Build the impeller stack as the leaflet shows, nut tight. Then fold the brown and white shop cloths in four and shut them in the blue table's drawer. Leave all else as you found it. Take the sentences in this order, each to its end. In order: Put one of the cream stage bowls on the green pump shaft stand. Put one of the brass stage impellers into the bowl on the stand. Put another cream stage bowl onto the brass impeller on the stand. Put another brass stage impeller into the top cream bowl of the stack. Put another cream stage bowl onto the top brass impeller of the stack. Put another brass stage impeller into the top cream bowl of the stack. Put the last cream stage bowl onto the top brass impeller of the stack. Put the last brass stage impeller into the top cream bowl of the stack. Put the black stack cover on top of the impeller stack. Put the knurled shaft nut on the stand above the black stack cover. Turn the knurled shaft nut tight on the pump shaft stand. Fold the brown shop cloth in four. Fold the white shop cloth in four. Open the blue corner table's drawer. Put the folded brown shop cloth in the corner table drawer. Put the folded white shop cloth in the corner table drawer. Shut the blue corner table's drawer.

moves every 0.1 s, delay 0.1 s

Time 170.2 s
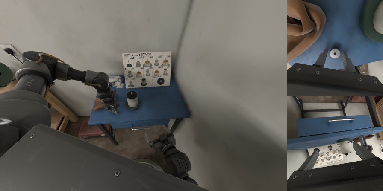C551 R522650303467547582407500462110e552643184 L449664344500600500591500458046e398561337 E518550

hold
L500501500
hold
hold
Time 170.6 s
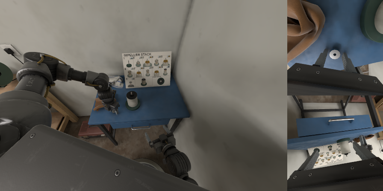C551 R522650303467547582407500462110e552643184 L449665343500600500591500458046e398562337 E518550

hold
L500499501499500500494
L499499502
hold
L500500501501500500494
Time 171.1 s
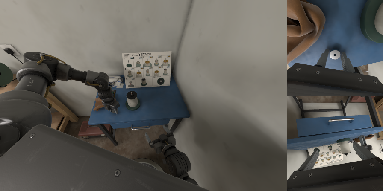C551 R522650303467547582407500462110e552643184 L448665344500600499591499457040e398561337 E518550

hold
L500500500500500500494
hold
L500499500500500500494
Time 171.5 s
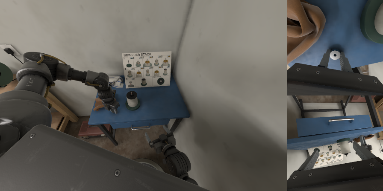C551 R522650303467547582407500462110e552643184 L449665344500600500590500457031e398561337 E518550

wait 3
L500498499
L500495500
L500489500
L501484500
